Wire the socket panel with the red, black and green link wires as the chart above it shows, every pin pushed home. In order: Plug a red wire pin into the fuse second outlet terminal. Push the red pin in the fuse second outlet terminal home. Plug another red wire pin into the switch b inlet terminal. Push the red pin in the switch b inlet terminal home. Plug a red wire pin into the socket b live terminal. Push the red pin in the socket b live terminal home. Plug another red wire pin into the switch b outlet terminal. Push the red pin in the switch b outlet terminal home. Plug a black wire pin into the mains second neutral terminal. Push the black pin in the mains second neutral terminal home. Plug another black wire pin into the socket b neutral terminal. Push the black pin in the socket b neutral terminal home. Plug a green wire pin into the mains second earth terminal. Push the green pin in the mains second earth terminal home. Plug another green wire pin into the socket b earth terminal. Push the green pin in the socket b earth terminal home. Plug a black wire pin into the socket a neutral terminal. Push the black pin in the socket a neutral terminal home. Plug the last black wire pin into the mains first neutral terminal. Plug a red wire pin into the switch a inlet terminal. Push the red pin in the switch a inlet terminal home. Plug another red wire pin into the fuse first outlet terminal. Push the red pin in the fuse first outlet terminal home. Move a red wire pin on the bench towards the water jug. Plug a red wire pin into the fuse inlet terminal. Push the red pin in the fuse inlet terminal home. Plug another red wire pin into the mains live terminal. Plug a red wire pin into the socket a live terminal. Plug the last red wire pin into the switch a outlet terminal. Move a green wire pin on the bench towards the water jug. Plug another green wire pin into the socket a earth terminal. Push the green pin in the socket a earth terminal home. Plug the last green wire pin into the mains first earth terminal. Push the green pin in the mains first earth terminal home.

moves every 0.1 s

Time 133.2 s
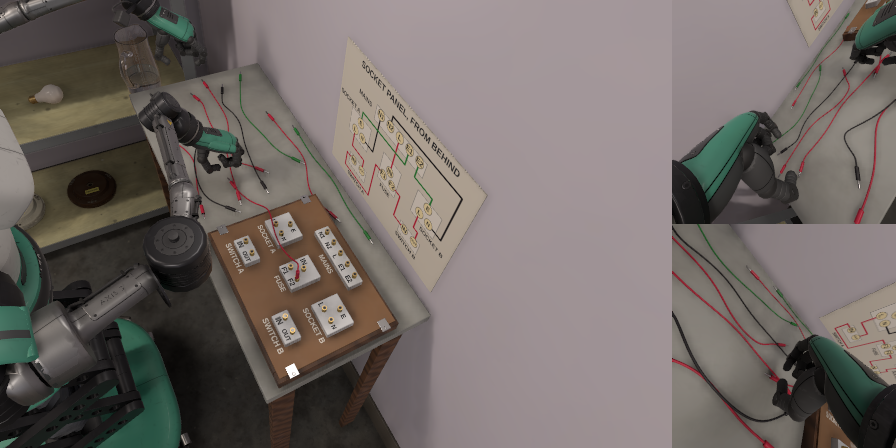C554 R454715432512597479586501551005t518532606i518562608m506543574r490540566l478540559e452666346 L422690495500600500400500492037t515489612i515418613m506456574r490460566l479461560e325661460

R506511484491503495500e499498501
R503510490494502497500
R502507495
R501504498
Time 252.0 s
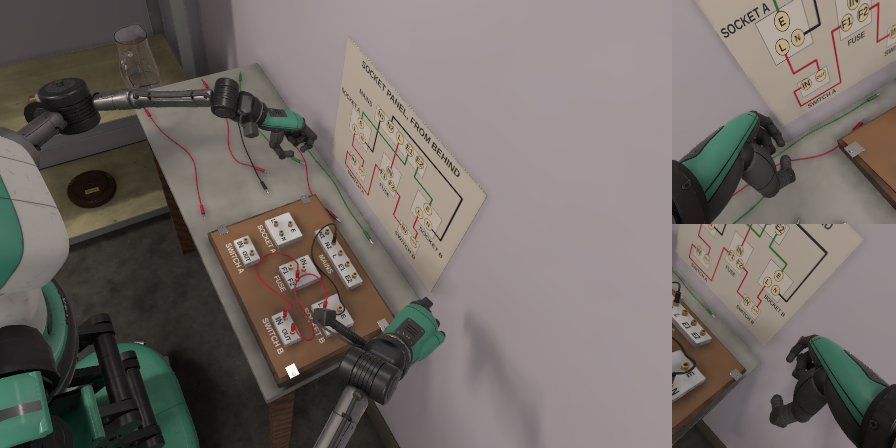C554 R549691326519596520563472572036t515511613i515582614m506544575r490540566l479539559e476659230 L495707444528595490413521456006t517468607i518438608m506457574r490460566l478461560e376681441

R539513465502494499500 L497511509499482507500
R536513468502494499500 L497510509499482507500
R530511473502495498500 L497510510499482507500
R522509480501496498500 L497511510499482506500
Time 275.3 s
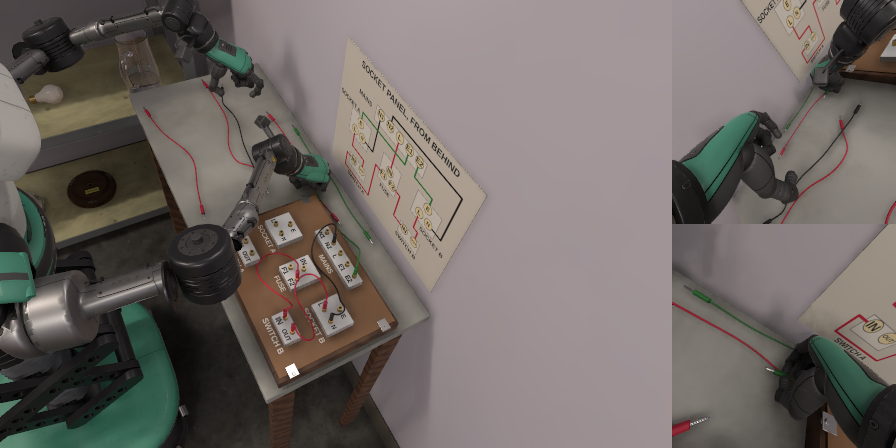C554 R503728436498600506589499545000t517537605i519555607m506544571r490540563l479540557e464660340 L458690471500600500400500493037t515489612i515418614m507457574r490460566l479461560e357675482

Ri501495498m500500497r500500497l500500498
Rm500500497r500500497l500501498
hold
Rt501505499m500500497r500501497l500501498
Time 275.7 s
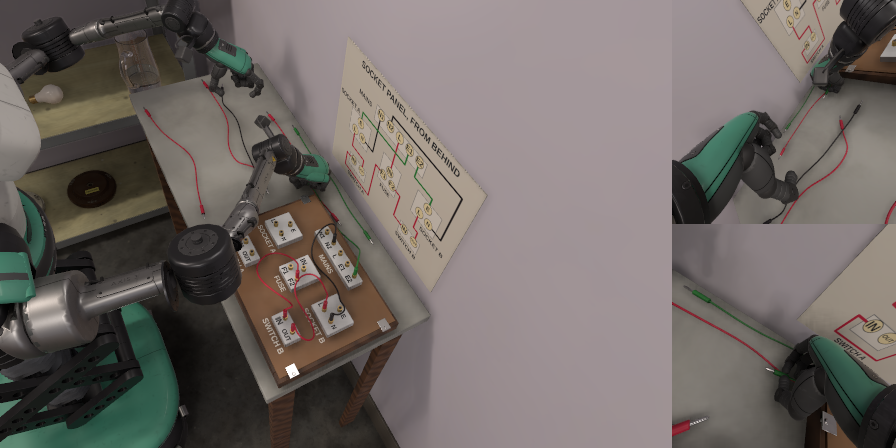C554 R503727436498600506589499545000t518537605i519555607m507544567r490540559l479540554e464660340 L458690471500600500400500493037t515489612i515418614m507457574r490460566l479461560e357675482

hold
Rt501505498m500500497l500501498
hold
R500498500i501494497m500501498r500501499
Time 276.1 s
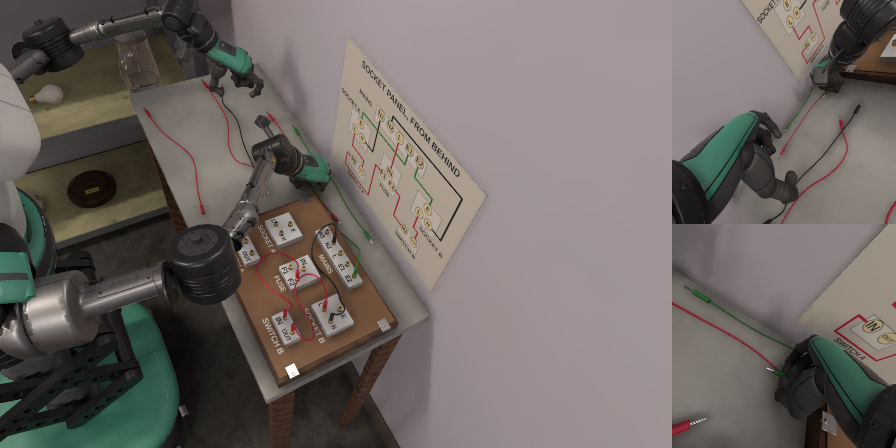C554 R503727436498600506589499545000t518538605i519555607m507544564r490541557l478542552e464660340 L458690471500600500400500493037t515489612i515418614m507457574r490460566l479461560e357675482

R500494500
R500486499
R499478497r499501499l500500499
R498476496
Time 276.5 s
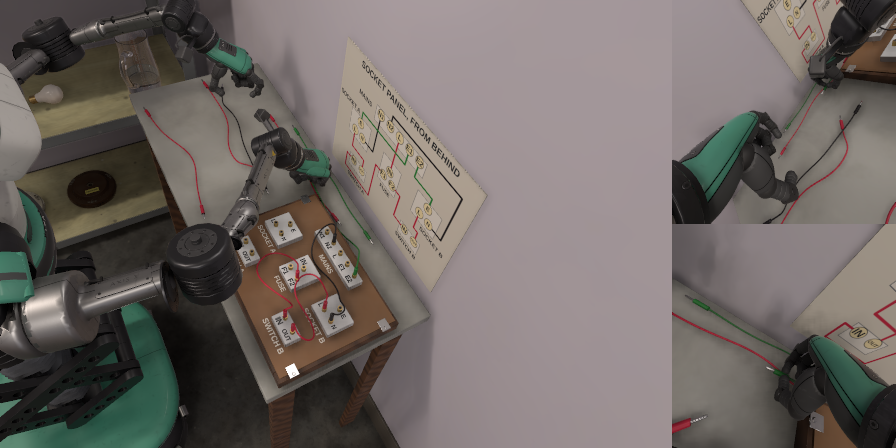C554 R503721435498600506589499545000t518538605i519555608m507545563r490542556l478542551e465658339 L458690471500600500400500493037t515489612i515418614m507457574r490460566l479461560e357675482

R497480496e500488495
R498486497e499489496
Re499494498
hold
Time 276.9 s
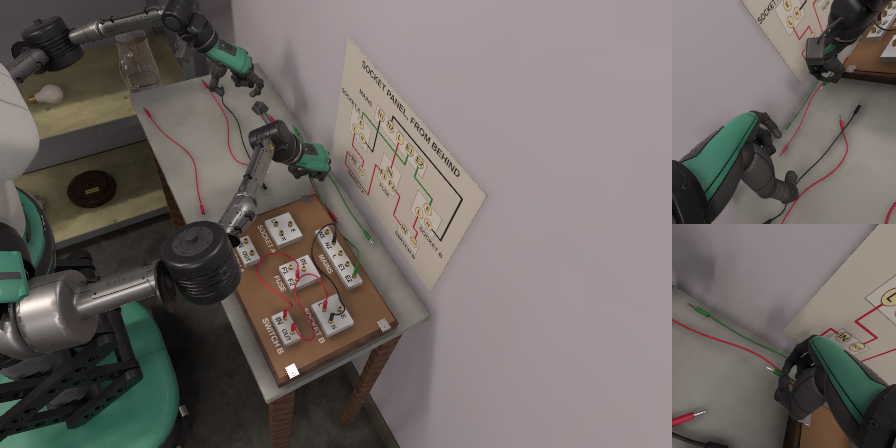C554 R502716434498600506589499545000t518538605i519555608m507545563r490542556l478542551e464654337 L458690471500600500400500493037t515489612i515418614m507457574r490460566l479461560e357674481

R500500500
hold
hold
hold
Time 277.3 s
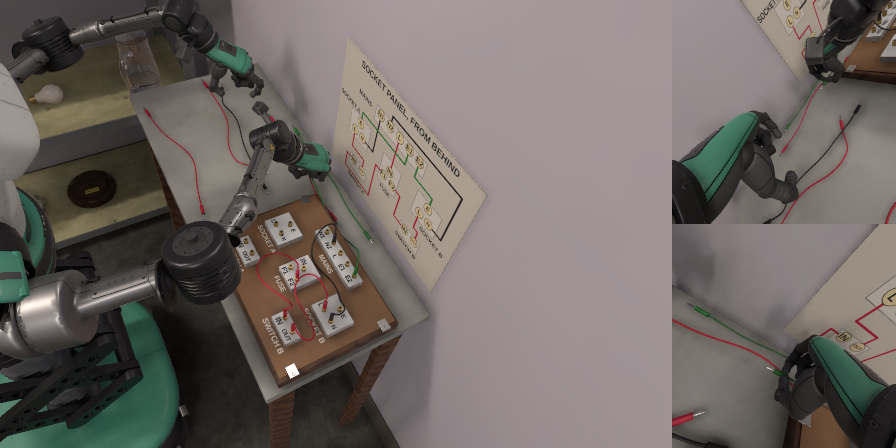C554 R502716434498600506589499545000t518538605i519555608m507545563r490542556l478542551e464654337 L458690471500600500400500493037t515489612i515418614m507457574r490460566l479461560e357674482

R499499500500503500500
R499498499500507500500
R498497499500512500500
R498497499500516500500
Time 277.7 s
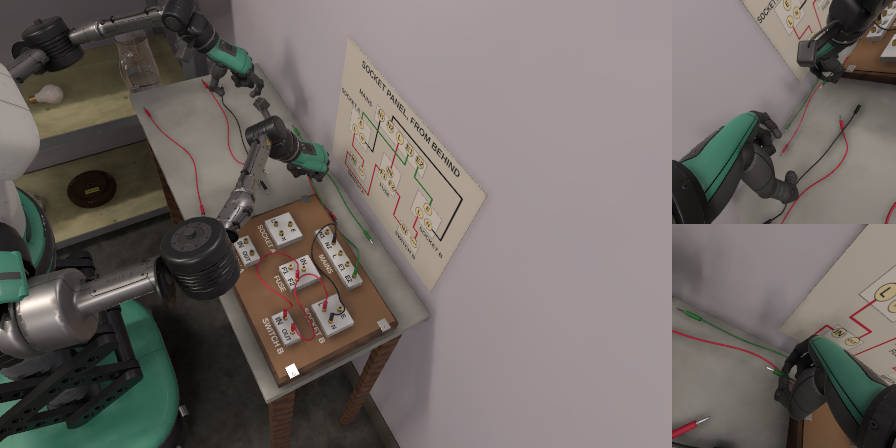C554 R502716434498600507593499537000t518538605i519555608m507545563r490542556l478542551e464654338 L458690471500600500400500493037t515489612i515418614m507457574r490460566l479461560e357674482

R498497499499518500500
R498497499499518500500
R498497499500514500500
R499498499500510500500
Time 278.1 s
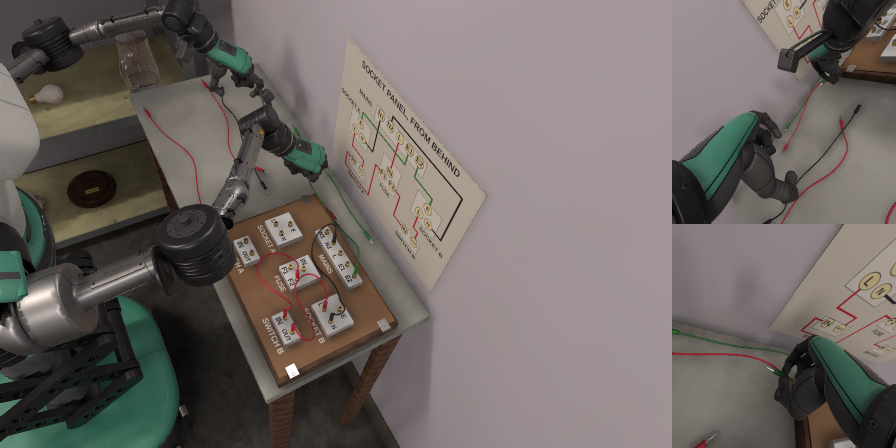C554 R501715434500600507599499512000t518538605i519555608m507545563r490542556l478542551e462653343 L458690471500600500400500493037t515489612i515418614m507457574r490460566l479461560e357674482

R499498499500505500500
hold
hold
hold
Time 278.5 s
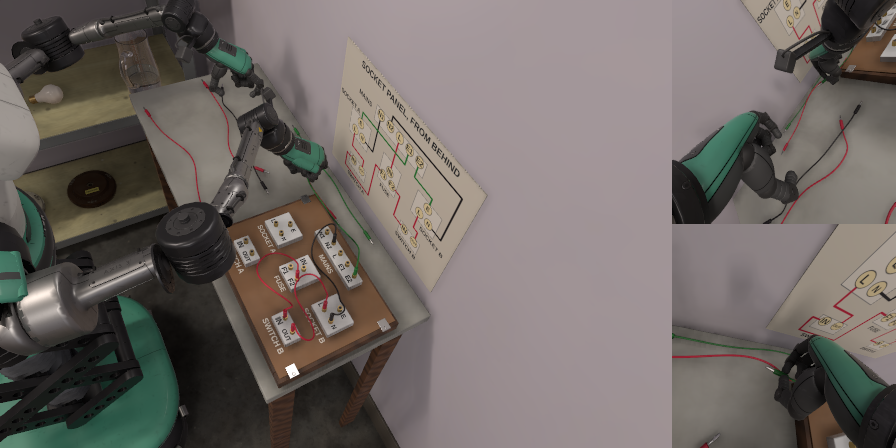C554 R501714434500600506600499509000t518538605i519555608m507545563r490542556l478542551e461653344 L458690471500600500400500493037t515489612i515418614m507457574r490460566l479461560e357674482

hold
R500503500500497500500
R501507501500492500500
R501511501500487500500
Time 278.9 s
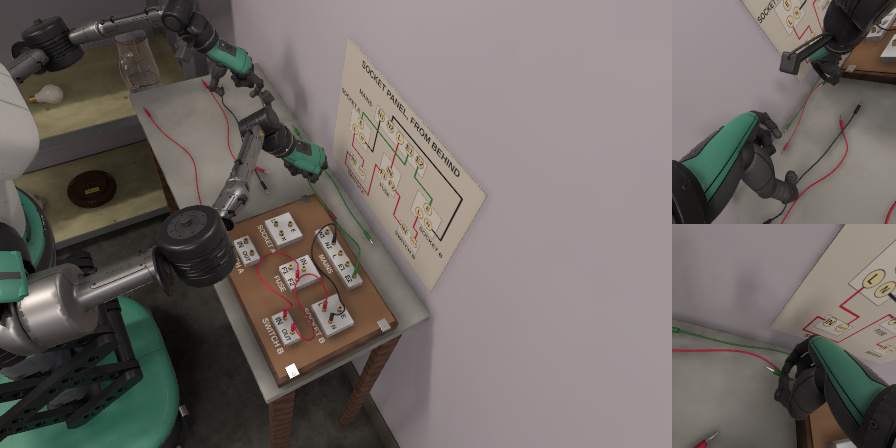C554 R501716434500600506599499514000t518538605i519555608m507545563r490542556l478542551e462654344 L458690471500600500400500493037t515489612i515418614m507457574r490460566l479461560e357674482

R501514502500483500500e505505490
R501515502501482500500e505505489
R501515502501483500500
R500513501501487500500
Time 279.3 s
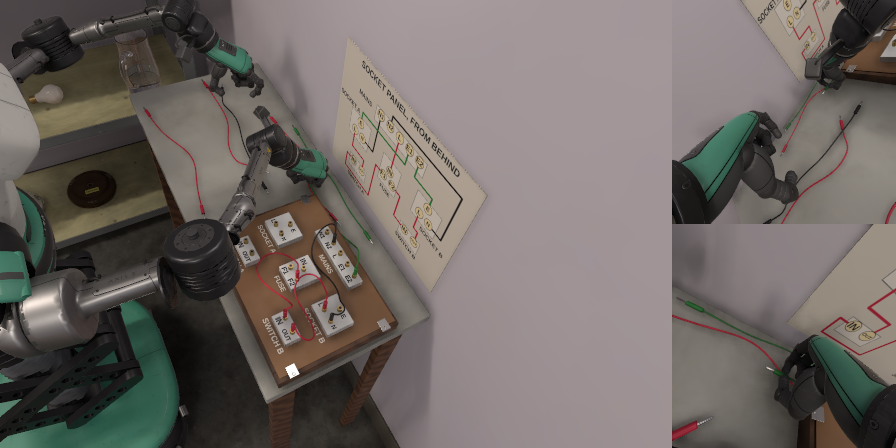C554 R502723435498600506592500540000t518538605i519555608m507545563r490542556l478542551e464656339 L458690471500600500400500493037t515489612i515418614m507457574r490460566l479461560e357674482

R499512500500491500500
R498509500
R498507499
R498505499
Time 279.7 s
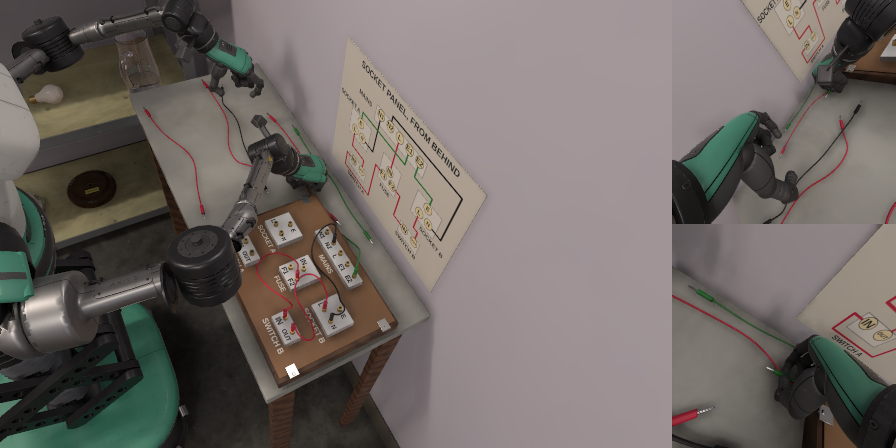C554 R501727435497600506589500545000t518538605i519555608m507545563r490542556l478542551e465659338 L458690471500600500400500493037t515489612i515418614m507457574r490460566l479461560e357674482

R499504499
hold
hold
hold
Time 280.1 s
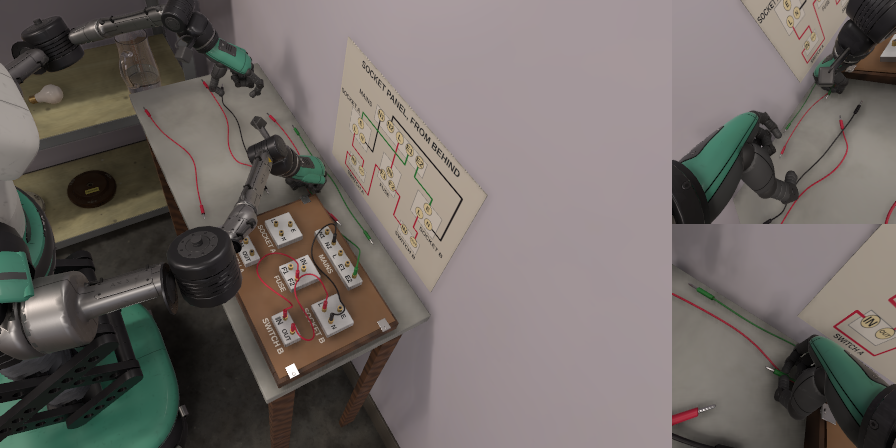C554 R501727435497600506589499545000t518538605i519555607m507545563r490542556l478542551e465659338 L458690471500600500400500493037t515489612i515418614m507457574r490460566l479461560e357674482

hold
Rr500501500
Rt500502499i500498498m500500502r500500501l500499501
Rt500495501i500505500m500499507r500499503l501499503
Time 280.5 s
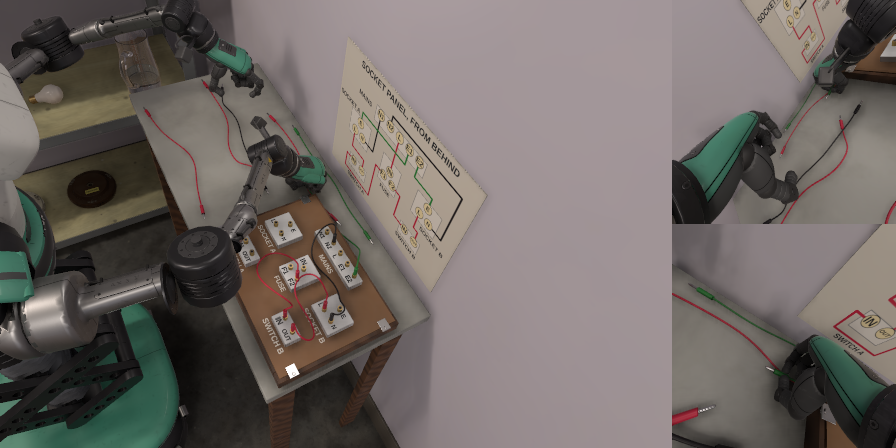C554 R501727435497600506589500545000t518538605i519555607m507545564r490542556l478541551e465659338 L458690471500600500400500493037t515489612i515418614m507457574r490460566l479461560e357674482

Rt500491501i499511500m500500508r500498508l501497506
Rt500491502i499511501m500499508r500499505l501499505
Rt499492503i498510501m500500506l500499503
Rt499494501r500500502l500500502
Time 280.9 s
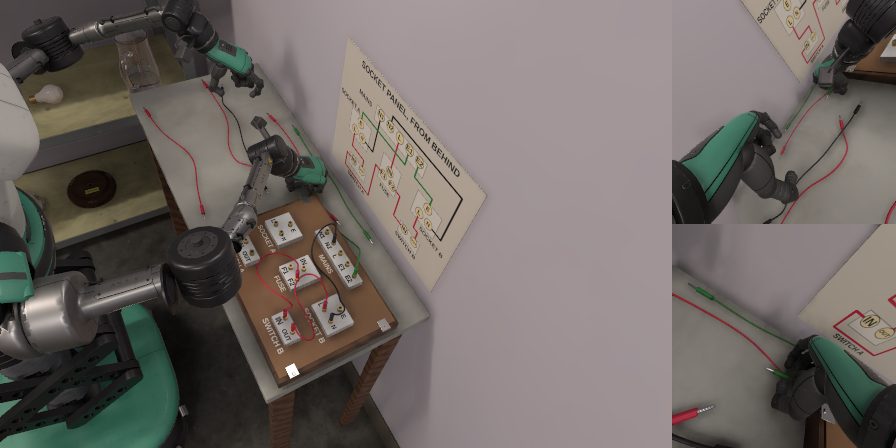C554 R501727435497600506590499545011t518529607i517568608m507544574r490541562l478539557e465659338 L458690471500600500400500493037t515489612i515418614m507457574r490460566l479461560e357674482

Rt499495500
Rt500496500i500499500r500500502l501500502
Ri500500499r500500503l501500502
Rt500503499i500497499m500500499r500500501l501500501
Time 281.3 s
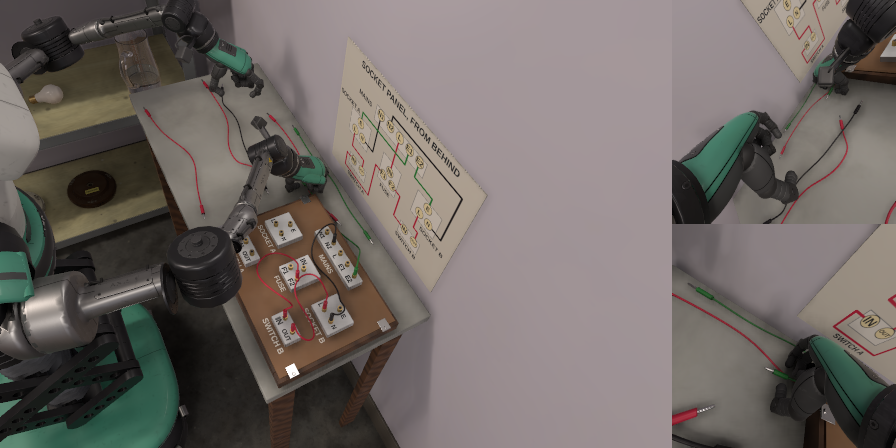C554 R501727435497600506590500545015t517526606i517568607m507544574r490541565l479539559e465659338 L458690471500600500400500493037t515489612i515418614m507457574r490460566l479461560e357674482

Rt501506499i501495499m500500497r500500498l500501498
Rt501507498i501494498l501500497
Rm500500497r500500497l501500497
Rt499497501i499503501m500500502r500500502l500500502
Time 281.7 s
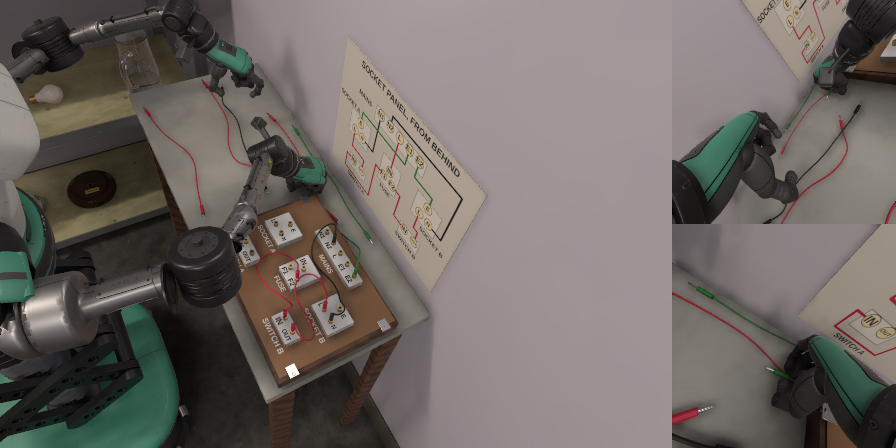C554 R501728435497600506589500545006t518532604i518563605m507544571r490541563l479539556e465659338 L458690471500600500400500493037t515489612i515418614m507457574r490460566l479461560e357674482

Rt499495502r500500502l500500502
hold
Ri500501501r500500502l500500501
hold
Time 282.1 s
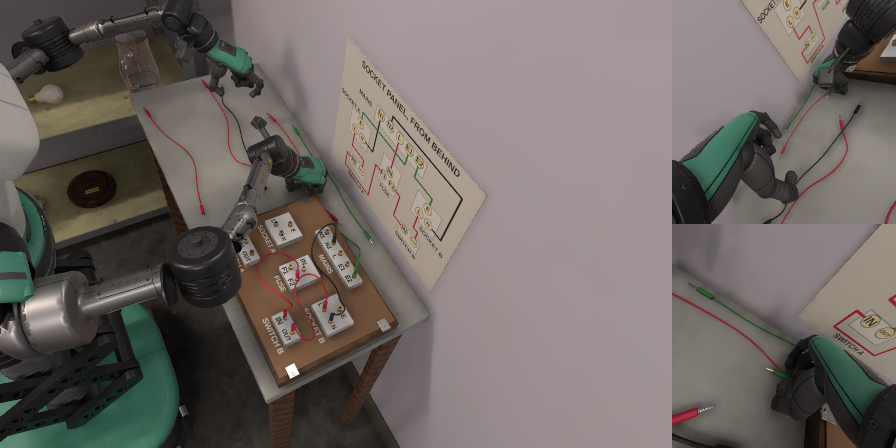C554 R501727435497600506589500545012t517528606i517567607m507544574r490541565l479539559e465659338 L458690471500600500400500493037t515489612i515418614m507457574r490460566l479461560e357674482

R500499500t501504501i501496501
R499497500
R498493498i500496500
R496488496500499499500t500501499i500498499r500500499
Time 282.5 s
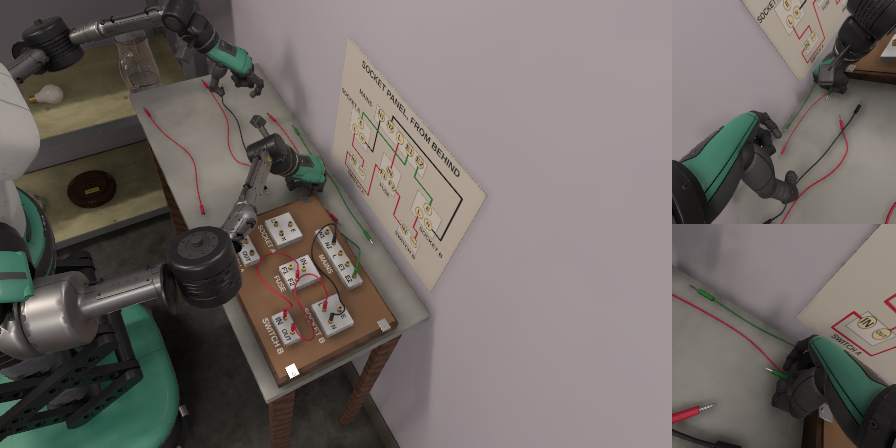C554 R500726434497600506589500545007t518531607i518563608m507544574r490541566l478539559e465659338 L458690471500600500400500493037t515489612i515418614m507457574r490460566l479461560e357674482

R495488495t500497500i500499500r500499500
R493491495t500498500i500499500
R495495496t500501499i500497499m500500499r500500499
Rt500502500i500499500m500500501r500501500
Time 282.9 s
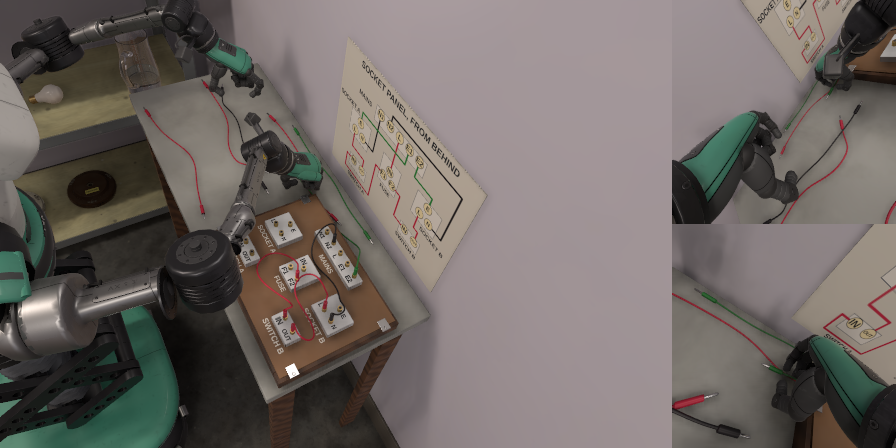C554 R498722432498600506589499545006t518531606i518561607m507544573r490540566l478539559e465656335 L458690471500600500400500493037t515489612i515418614m507457574r490460566l479461560e357674482

Rt500501500i500501500
Rt500501501r500500501
R500499500i500501500
hold
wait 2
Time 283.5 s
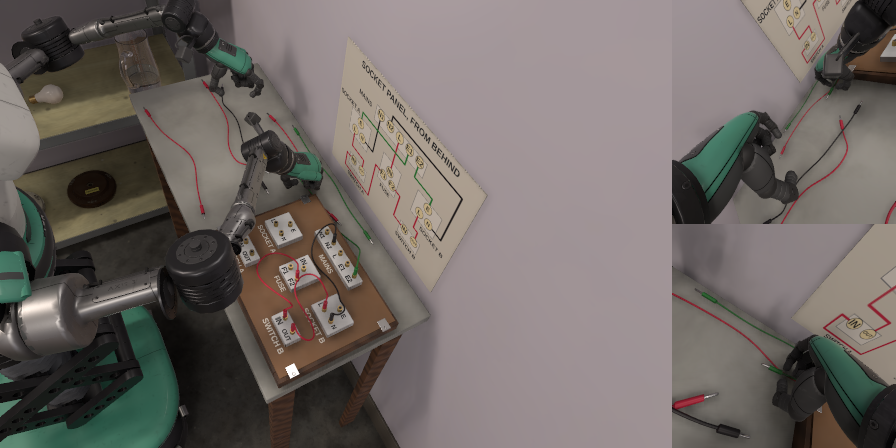C554 R498722432498600506589499545006t518532607i518562608m507544575r490540566l478539559e465656335 L458690471500600500400500493037t515489612i515418614m507457574r490460566l479461560e357674482

R501501502498498499500
R502503504497496499500
R503505505497495499500
R504506505497495499500
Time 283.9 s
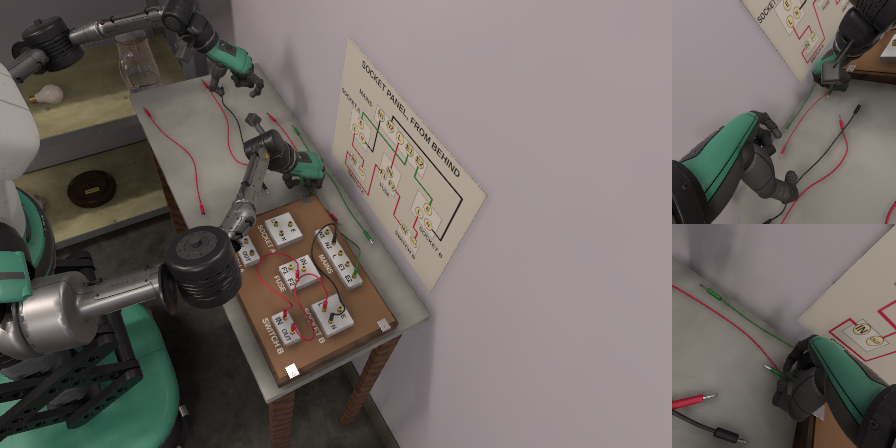C554 R499724434499600502586499550005t518532607i518562608m507544575r490540566l478539559e465657337 L458690471500600500400500493037t515489612i515418614m507457574r490460566l479461560e357674482

R504506503
R502506502e499501506
R502505500
hold
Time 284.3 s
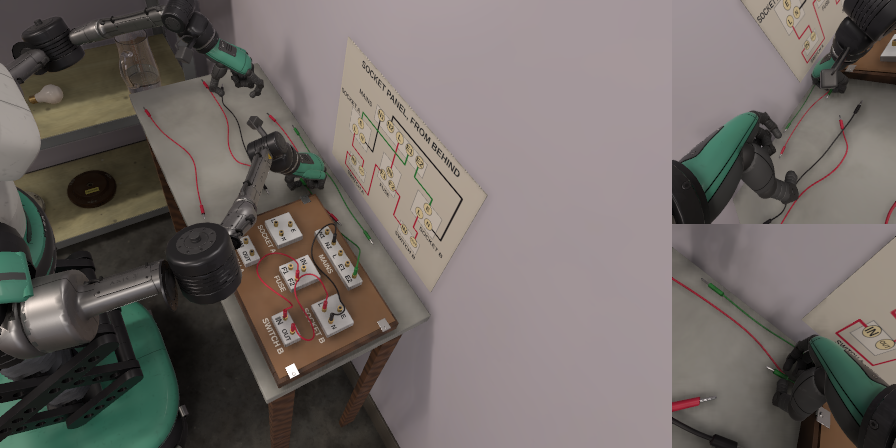C554 R501726435500600501586500552005t518532607i518562608m507544575r490540566l478539559e464658339 L458690471500600500400500493037t515489612i515418614m507457574r490460566l479461560e357675482

R501501500
R500500500
hold
hold
Rt500505499i500495500
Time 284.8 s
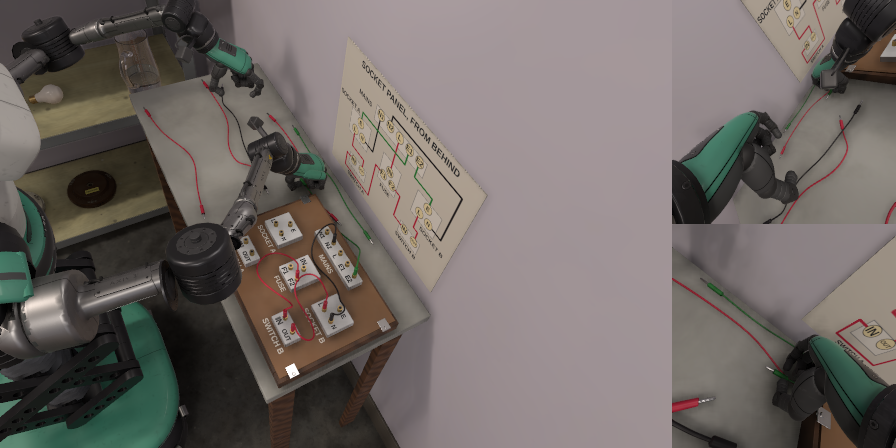C554 R501726435500600501586500552005t518532607i518562608m507544575r490540566l478539559e464658339 L458690471500600500400500493037t515489612i515418614m507457574r490460566l479461560e357674482

hold
Rt500504500i501495500
Ri501495500
Ri501495500
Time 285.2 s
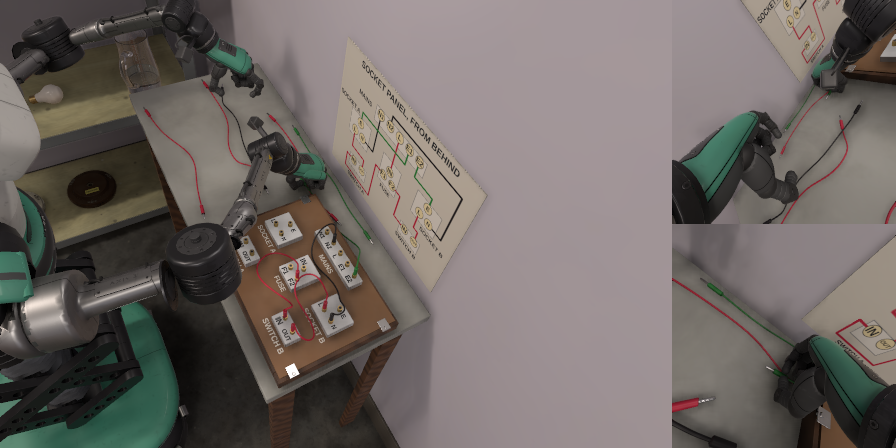C554 R501726435500600501586500552000t518537607i519556608m507544575r490540566l478539559e464658339 L458690471500600500400500493037t515489612i515418614m507457574r490460566l479461560e357674482

Rt500501500i500495500
Rt500500499i500498499m500500499r500500499
Rt500505497i501495497m500500497r500500497l501500498
Rt500507496i501493496
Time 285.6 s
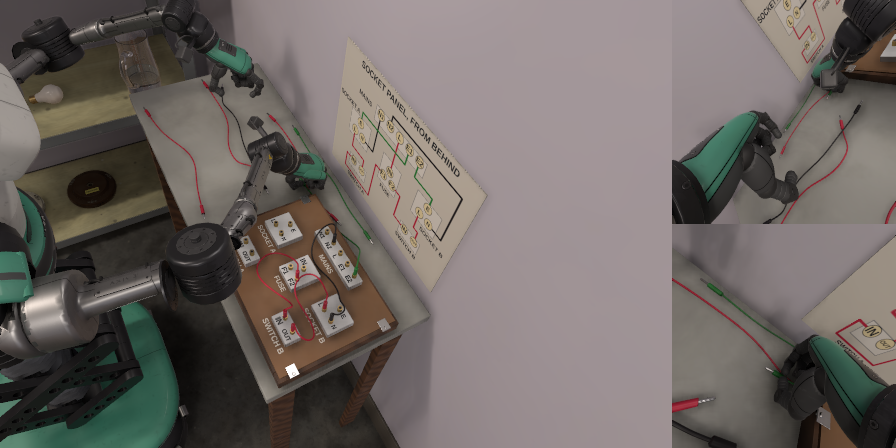C554 R501726435500600501586500552000t518536607i519554608m507544573r490540565l479539558e464658339 L458690471500600500400500493037t515489612i515418614m507457574r490460566l479461560e357674482

Ri501493496m500500497r500500497l501500497
Rt501507496m500500497r500500497
Rm500500497r500500497l501500498
Rm500500497r500500497l500500498
hold
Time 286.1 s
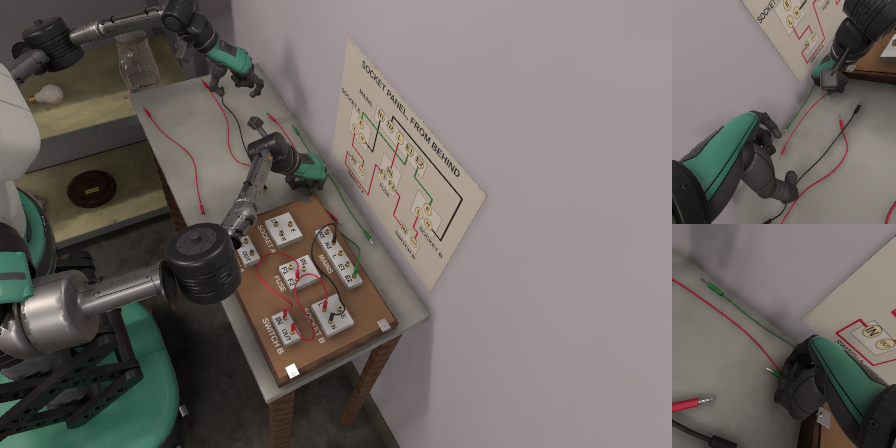C554 R501726435500600501586500552000t517536607i519554608m507544568r490540560l479539555e464658339 L458690471500600500400500493037t515489612i515418614m507457574r490460566l479461560e357674482

Rm500500497r500500497l500500498
hold
Rm500500497r500501497l500501498
R500501500t500506497i501494497m500500497
R500503500t501505497i501495497
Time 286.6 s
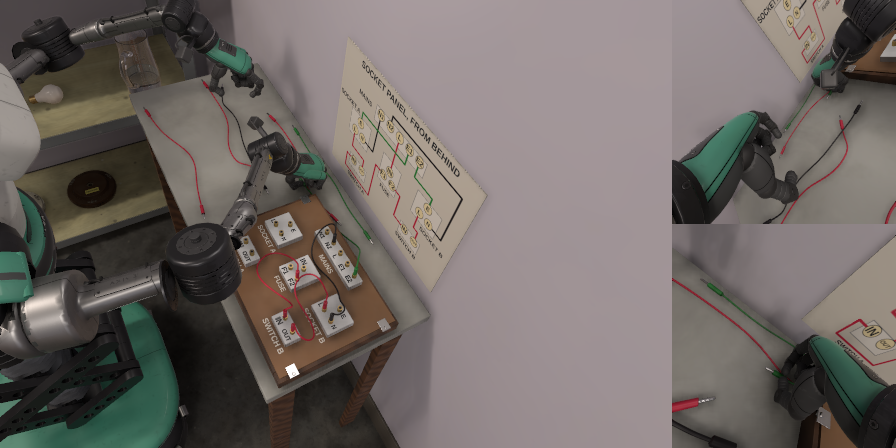C554 R501726435500600501586500552000t517536607i519554608m507544565r490541557l479540552e464658339 L458690471500600500400500493037t515489612i515418614m507457574r490460566l479461560e357674482

R500505500t501504498i501496498r499502500l500501500
R499506500m500500501
R499507500t500504499m500500502r500501502l500500501
Ri500497499m499500503l501500502
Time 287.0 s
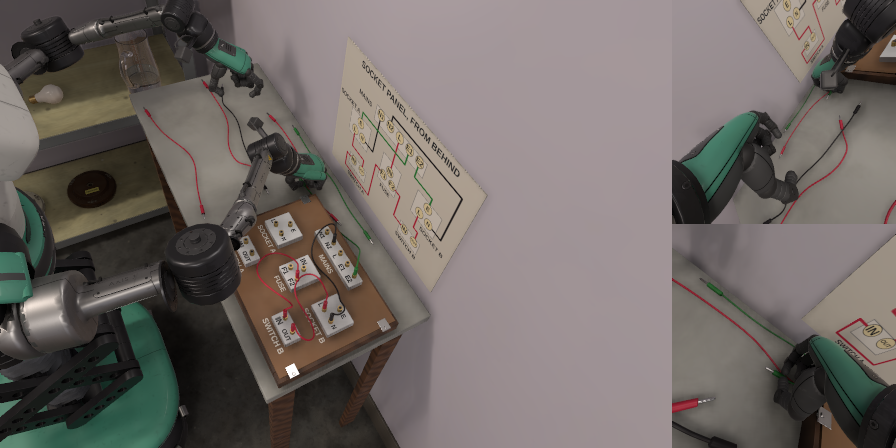C554 R501727435500600502586499552000t518535606i519554608m507544564r490542558l478541552e464659339 L458689471500600500400500493037t515489612i515418614m507457574r490460566l479461560e357674482

Rt500503499m499500503r500499502l501499502
Rm500500503r500499502
Rr500499502l500499502
Rt501505498i501495498l500500501
R499505500t501508497i501493497m500500499r500501499l500501499
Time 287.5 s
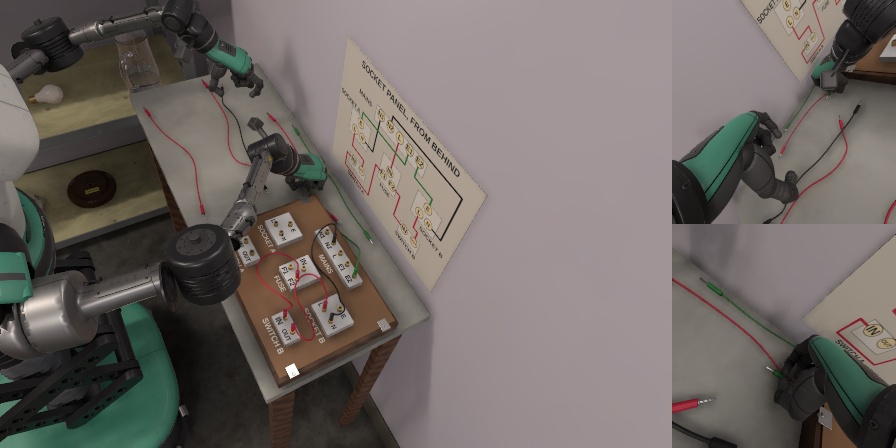C554 R501727435500600502586499552000t517535606i519554607m507544568r490541561l479540555e464659339 L458690471500600500400500493037t515489612i515418614m507457574r490460566l479461560e357674482

Rm500500497r500501497l501501498
Rl501501498
Rm500500497r500501497l500501498
hold
hold
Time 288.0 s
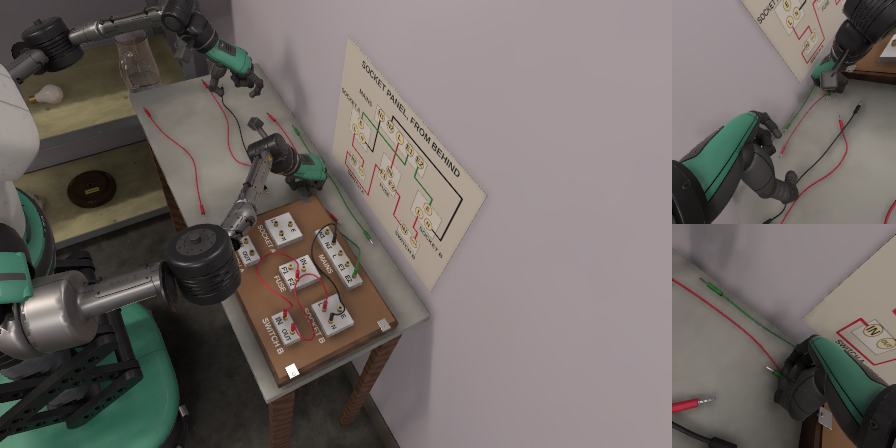C554 R501727435500600502586499552000t518535606i519554607m507544565r490543557l478541552e464659339 L458690471500600500400500493037t515489612i515418614m507457574r490460566l479461560e357674482

R499501500m500501499l500500499
R499496500
R499487499
R499479499
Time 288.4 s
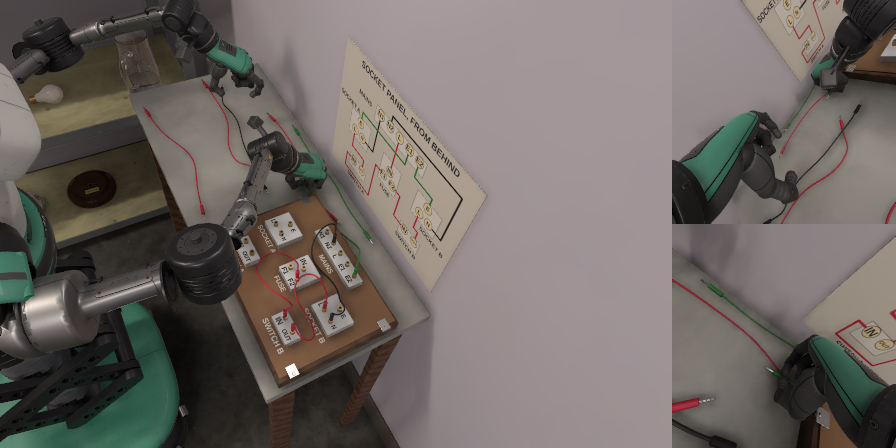C554 R501725435500600501586500552000t518536607i519553608m507545563r490543557l478541551e465658339 L458690471500600500400500493037t515489612i515418614m507457574r490460566l479461560e357675482

R499479498
R500484498
R500492499
R500496500
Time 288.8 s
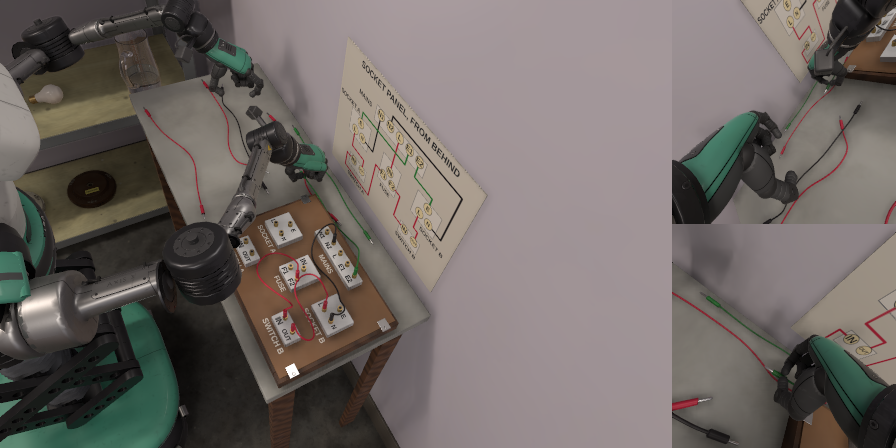C554 R500718434500600501586500552000t518536607i519553608m507545563r490543557l478541551e465655337 L458690471500600500400500493037t515489612i515418614m507457574r490460566l479461560e357674482

Re499496500
hold
hold
hold
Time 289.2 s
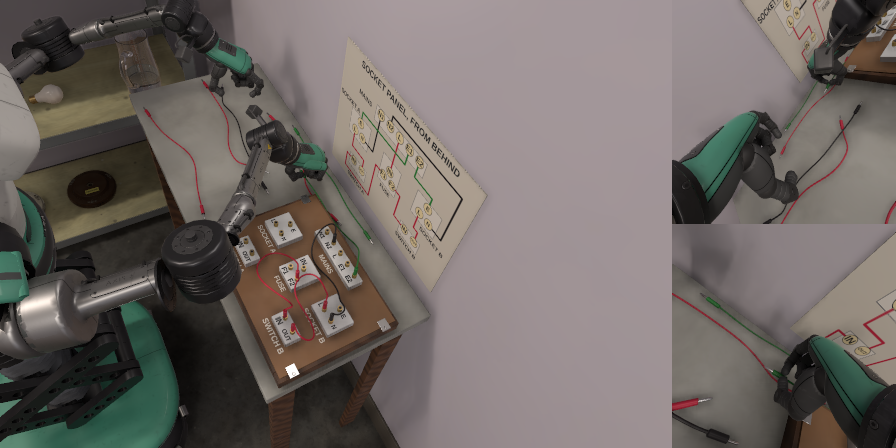C554 R500718434500600501586500552000t518536607i519553608m507545563r490543557l478541551e464654337 L458690471500600500400500493037t515489612i515418614m507457574r490460566l479461560e357674482

hold
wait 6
R500497497
R501494493
R502491487500499500500
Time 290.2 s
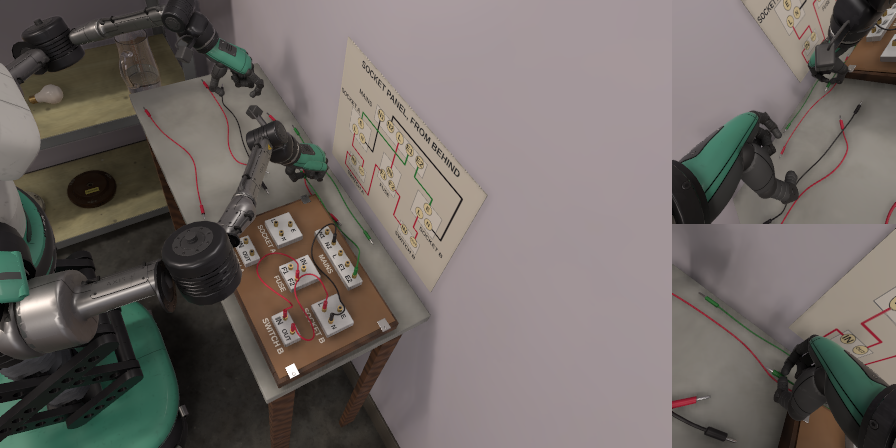C554 R501717433500600501586500552000t518536607i519553608m507545563r490543557l478541551e465654336 L458690471500600500400500493037t515489612i515418614m507457574r490460566l479461560e357674482

R503490482
R505492476500497500500
R506496472500496500500
R506499469501495501500e504497467
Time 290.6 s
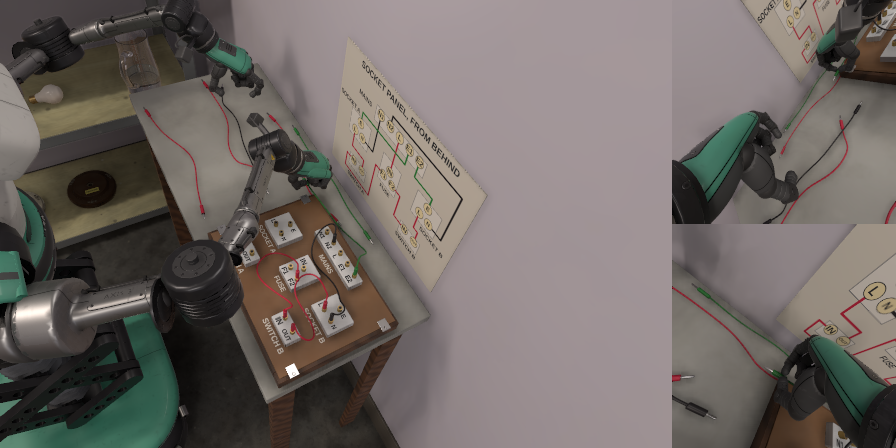C554 R503714424500600501584499555000t518536607i519553608m507545563r490543557l478541551e467652326 L458690471500600500400500493037t515489612i515418614m507457574r490460566l479461560e357674482

R506499468501494501500
R506500468500494501500
R506500470500495501500
R504503476500496501500
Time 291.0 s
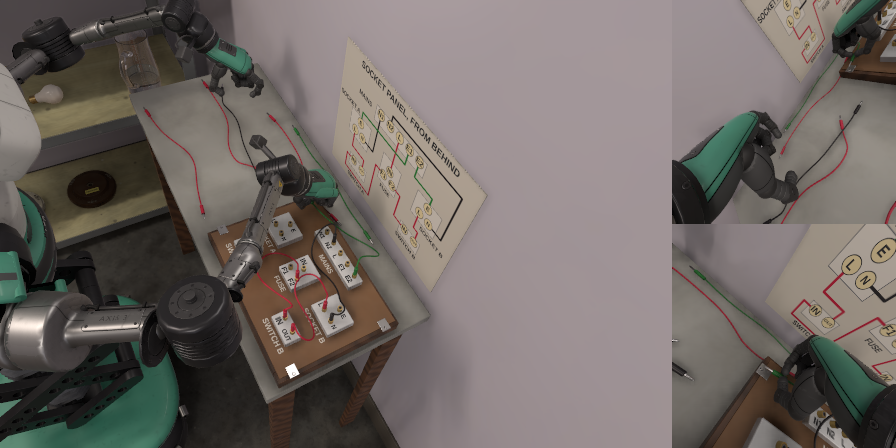C554 R506714411499600502579500561000t518536607i519553608m507545563r490543557l478541551e468652312 L458690471500600500400500493037t515489612i515418614m507457574r490460566l479461560e357675482

R503506482500497500500
R502508488
R501509493
R501508497
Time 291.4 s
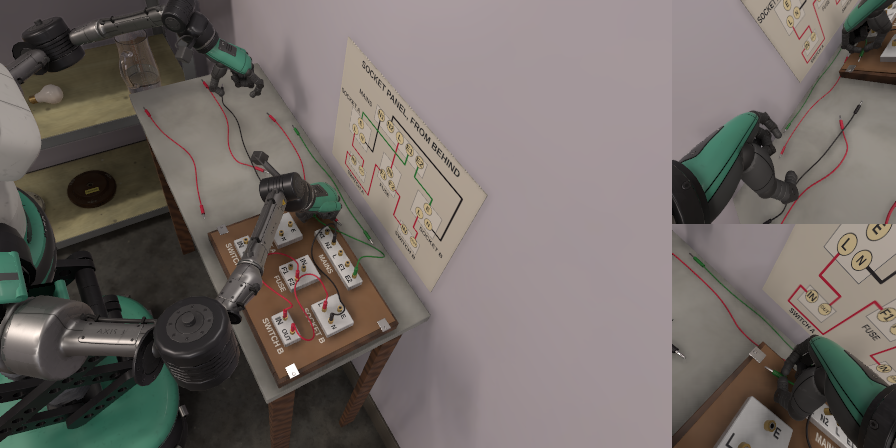C554 R507717405498600502577500564000t518536607i519553608m507545563r490543557l478541551e468654307 L458690471500600500400500493037t515489612i515418614m507457574r490460566l479461560e357675482

R501507499
R500505500
R499504500
hold
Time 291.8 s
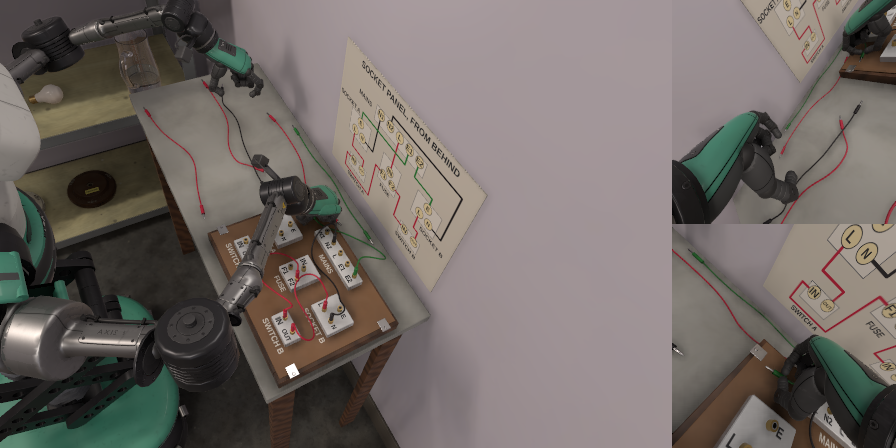C554 R507719405499600503577499564000t518536607i519554608m507545563r490543557l478541551e468655307 L458690471500600500400500493037t515489612i515418614m507457574r490460566l479461560e357675482

R500504500
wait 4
Rt500506498i501494497m500500499r499500499
Rt500504498i501495497
Rt500504499i501496498m500500501r500500501l501500501
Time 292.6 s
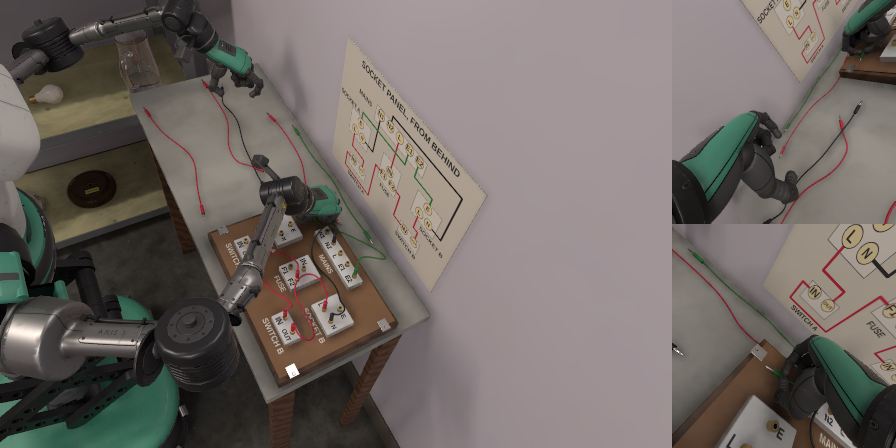C554 R507719405499600503577499564000t518536606i519554608m507545563r490543556l478541551e468655307 L458690471500600500400500493037t515489612i515418614m507457574r490460566l479461560e357675482

Rt500503499m500499503r500499502
Ri500497499m500499504r500499503l501499502
Rm500499504r500499503l500499503
Rt500502500
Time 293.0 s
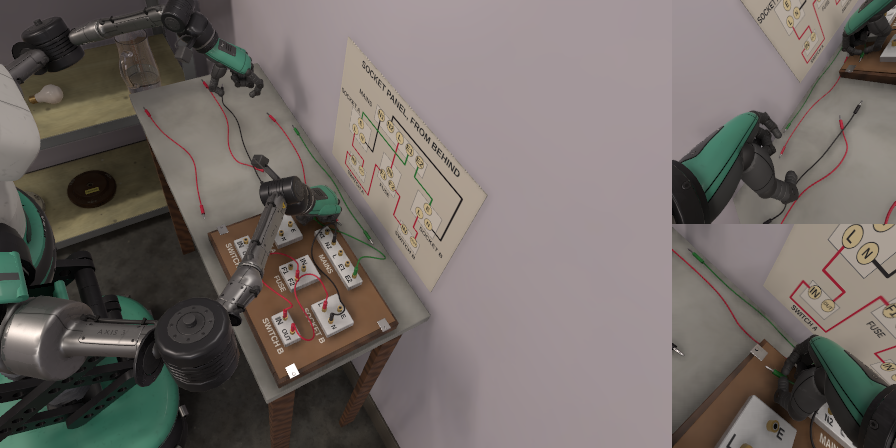C554 R507719405499600503577499564000t518536606i519554608m507544566r490542559l479541553e468655307 L458690471500600500400500493037t515489612i515418614m507457574r490460566l479461560e357675482

Rt500503499m500500503r500499502l500499502
Rt500506498i501494497m500500501r500500501
Rt501507497i502493496m500501498r500501498l501501499
Rm500500497r500501497l501501498
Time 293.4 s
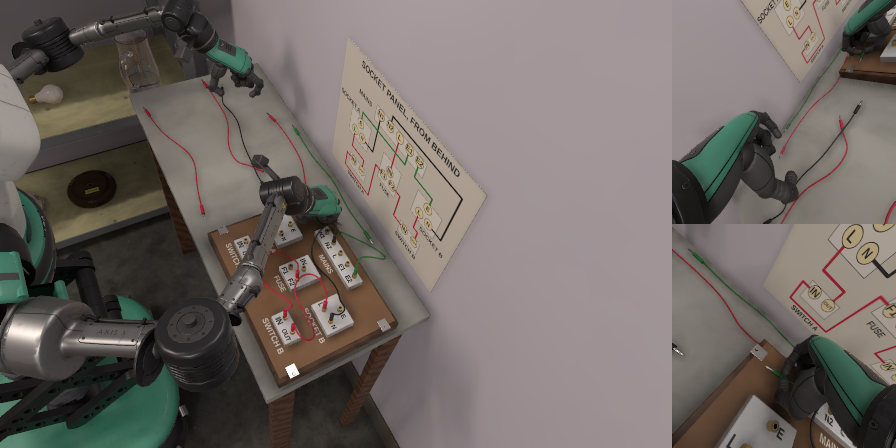C554 R507719405499600503577499564000t518536606i519553608m507544568r490541560l478540555e468655307 L458690471500600500400500493037t515489612i515418614m507457574r490460566l479461560e357675482

Ri501493496m500500497l501501498
Rm500500497r500501497l500501498
hold
hold
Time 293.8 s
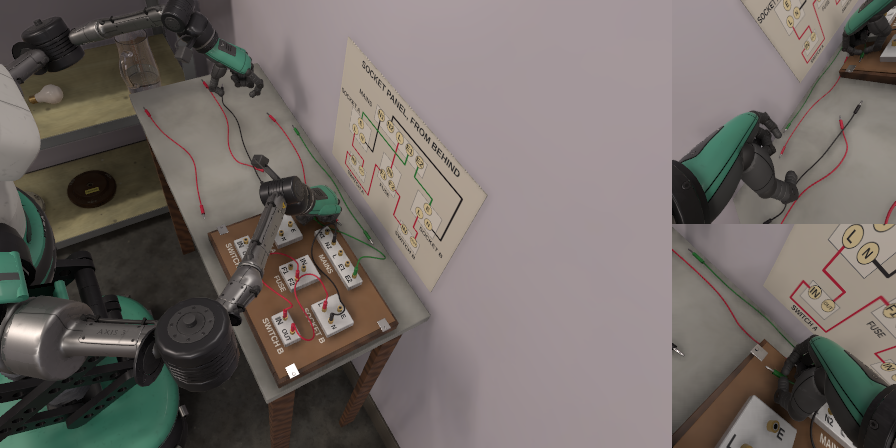C554 R507719405499600503577499564000t518536606i519553608m507544564r490543557l478541552e468655307 L458690471500600500400500493037t515489612i515418614m507457574r490460566l479461560e357675482

hold
R500502499t501504499i501496499
Rt499500500i500499500
Rt500499500i500501500
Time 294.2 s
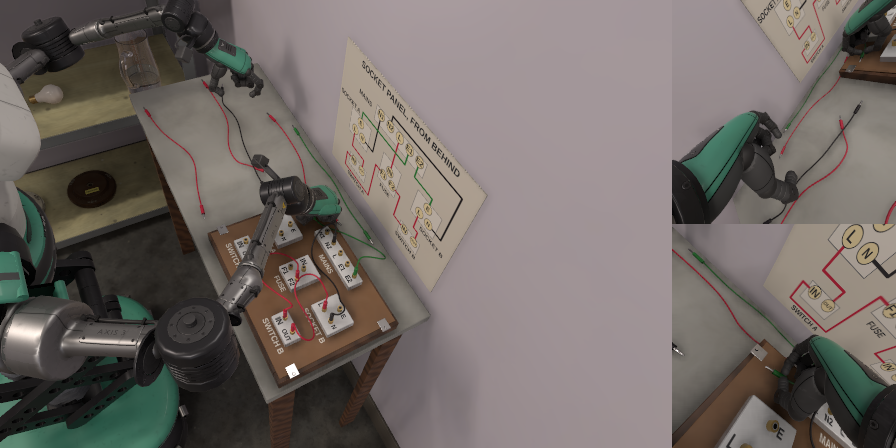C554 R507719405499600502577499564000t517535606i519553608m507544564r490543556l478542552e468655307 L458690471500600500400500493037t515489612i515418614m507457574r490460566l479461560e357675482

Rt500498500i500502500
Rt500497501i499503500
Rt500496502i499503500
Rt500496500i499504500
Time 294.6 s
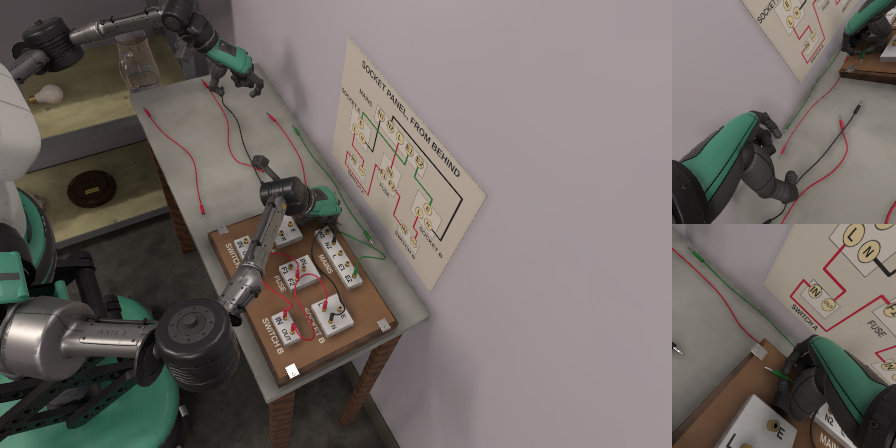C554 R507719405499600502577500564002t518533606i519556607m507544564r490543556l478542552e468655307 L458690471500600500400500493037t515489612i515418614m507457574r490460566l479461560e357675482

Rt500498500i500501500m500500503r500499503l500499502
Rt500504500i500496500m499499511r500497510l501497508
hold
Ri500496500
